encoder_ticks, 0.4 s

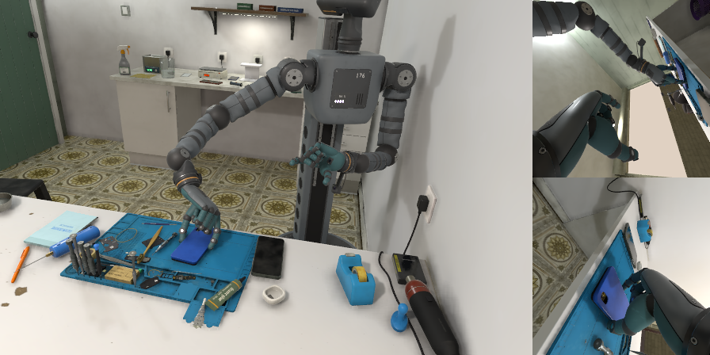R joints -1 60 5 67 107 -51 -119, 451 -488 16, 56 -27 -78, 46 89 2, 43, tips 14 7 125, 14 85 126, 6 45 63, -10 43 56, -22 42 51. L joints 5 1 -46 103 91 -20 -157, 383 -197 168, 85 -53 4, 51 80 -33, 60, tips 15 4 124, 15 -97 125, 6 -43 74, -10 -40 66, -21 -39 60. Torso joints 565. Camera 1206 -467 558, -88 17 -43, 16 99 5
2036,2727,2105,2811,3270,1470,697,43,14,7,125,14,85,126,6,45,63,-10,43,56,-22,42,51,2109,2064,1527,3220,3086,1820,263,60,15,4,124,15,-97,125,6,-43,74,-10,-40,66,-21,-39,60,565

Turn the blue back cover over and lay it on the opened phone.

2037,2727,2105,2810,3271,1469,695,45,14,6,125,15,86,126,6,45,63,-10,43,56,-21,42,51,2109,2064,1527,3220,3086,1820,263,60,15,5,124,14,-98,125,6,-43,74,-10,-40,66,-21,-39,59,565
